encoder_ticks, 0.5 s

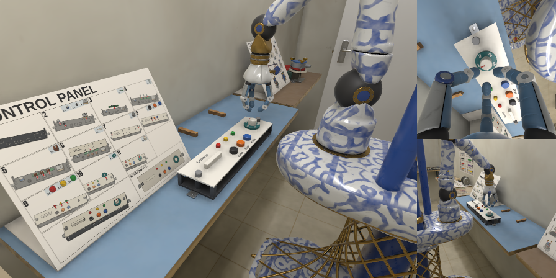R joints -19 -1 -19 135 -1 45 -126, 348 -5 120, 0 0 -100, -58 81 0, 27, tips 0 -22 144, 19 11 145, -17 10 144. Torso joints 526. Base. Camera 72 783 433, 44 -76 -48, -86 -51 3
1835,2041,1826,3590,2041,2560,614,27,0,-22,144,19,11,145,-17,10,144,526,0,0,2048

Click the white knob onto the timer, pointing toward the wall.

1789,2023,1935,3483,2041,2684,1301,46,0,-33,147,28,16,147,-28,17,146,526,0,0,2048
